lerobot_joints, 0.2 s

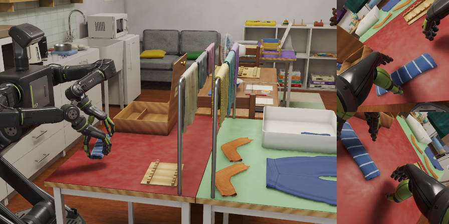R joints 96 66 -101 113 -95 48 -171, 471 -226 834, 0 0 -100, 76 65 0, 50, tips 15 14 125, 21 79 126, 4 80 125, -12 80 122, -27 82 109. L joints 100 5 -99 110 63 -96 118, 415 -53 850, 1 -1 -100, -98 -21 -1, 96, tips 15 9 124, 21 -101 126, 4 -104 125, -13 -103 122, -28 -102 103. Torso joints 288. Base. Camera 1137 -1747 1527, -22 93 -30, 97 22 -1
{"right_j1.pos": 96.4, "right_j2.pos": 66.2, "right_j3.pos": -100.8, "right_j4.pos": 113.3, "right_j5.pos": -94.9, "right_j6.pos": 47.9, "right_j7.pos": -171.2, "right_grip.pos": 52, "right_thumb_x.pos": 15.3, "right_thumb_y.pos": 14.1, "right_thumb_z.pos": 124.6, "right_index_x.pos": 21.0, "right_index_y.pos": 79.3, "right_index_z.pos": 125.5, "right_middle_x.pos": 4.0, "right_middle_y.pos": 79.6, "right_middle_z.pos": 125.3, "right_ring_x.pos": -12.4, "right_ring_y.pos": 80.1, "right_ring_z.pos": 121.5, "right_little_x.pos": -27.0, "right_little_y.pos": 82.2, "right_little_z.pos": 109.3, "left_j1.pos": 99.9, "left_j2.pos": 5.2, "left_j3.pos": -99.0, "left_j4.pos": 110.2, "left_j5.pos": 62.7, "left_j6.pos": -95.7, "left_j7.pos": 117.6, "left_grip.pos": 100, "left_thumb_x.pos": 15.1, "left_thumb_y.pos": 8.7, "left_thumb_z.pos": 123.9, "left_index_x.pos": 20.9, "left_index_y.pos": -100.5, "left_index_z.pos": 125.9, "left_middle_x.pos": 4.4, "left_middle_y.pos": -103.6, "left_middle_z.pos": 125.4, "left_ring_x.pos": -12.6, "left_ring_y.pos": -102.8, "left_ring_z.pos": 121.6, "left_little_x.pos": -28.2, "left_little_y.pos": -102.0, "left_little_z.pos": 103.4, "t1.pos": 288.3, "forward.pos": 0.0, "left.pos": 0.0, "turn_left.pos": 0.0}

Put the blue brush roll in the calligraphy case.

{"right_j1.pos": 96.4, "right_j2.pos": 66.2, "right_j3.pos": -100.8, "right_j4.pos": 113.3, "right_j5.pos": -94.9, "right_j6.pos": 47.9, "right_j7.pos": -171.2, "right_grip.pos": 52, "right_thumb_x.pos": 15.3, "right_thumb_y.pos": 13.7, "right_thumb_z.pos": 124.6, "right_index_x.pos": 21.0, "right_index_y.pos": 79.4, "right_index_z.pos": 125.5, "right_middle_x.pos": 4.0, "right_middle_y.pos": 80.0, "right_middle_z.pos": 125.3, "right_ring_x.pos": -12.5, "right_ring_y.pos": 80.4, "right_ring_z.pos": 121.5, "right_little_x.pos": -27.1, "right_little_y.pos": 82.9, "right_little_z.pos": 109.4, "left_j1.pos": 98.5, "left_j2.pos": 4.9, "left_j3.pos": -100.2, "left_j4.pos": 110.1, "left_j5.pos": 61.1, "left_j6.pos": -95.2, "left_j7.pos": 118.4, "left_grip.pos": 93, "left_thumb_x.pos": 15.1, "left_thumb_y.pos": 2.7, "left_thumb_z.pos": 124.9, "left_index_x.pos": 21.0, "left_index_y.pos": -100.9, "left_index_z.pos": 125.5, "left_middle_x.pos": 3.4, "left_middle_y.pos": -103.6, "left_middle_z.pos": 125.4, "left_ring_x.pos": -12.6, "left_ring_y.pos": -98.8, "left_ring_z.pos": 121.6, "left_little_x.pos": -28.2, "left_little_y.pos": -99.0, "left_little_z.pos": 105.4, "t1.pos": 288.2, "forward.pos": 0.0, "left.pos": 0.0, "turn_left.pos": 0.0}
